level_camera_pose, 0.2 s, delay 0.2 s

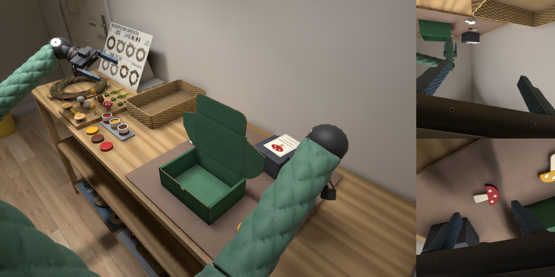R 213 550 512, -19 95 27, -83 0 -56, 80. L -409 413 1027, 91 32 -27, 35 -24 90, 110. Base. Camera 643, 0 59 80, 100 0 0
R553637378481595527417500444080 L398603507591532473535476590110 B500500500

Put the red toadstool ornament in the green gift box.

R552641379481595526418499443080
